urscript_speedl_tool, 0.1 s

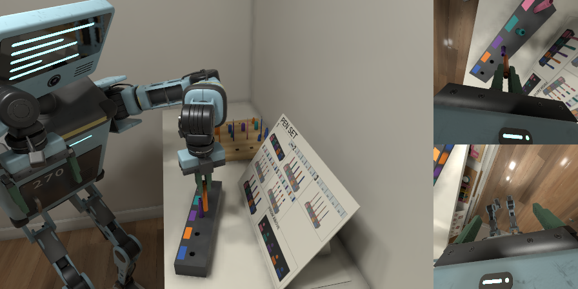R -386 424 487, 0 100 0, -62 0 -79, 110. L -55 520 596, 0 100 1, 94 0 35, 11. Base. Camera 1489, -2 54 84, 100 4 0

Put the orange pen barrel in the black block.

speedl(in_tool([0.000, 0.000, 0.000, 0.00, 0.00, 0.00]), a=5) # right
rq_move(0) # right
speedl(in_tool([-0.110, -0.117, 0.032, 0.04, 0.01, -0.08]), a=5) # left
rq_move(254) # left
set_base([0.000, 0.000, 0.00])
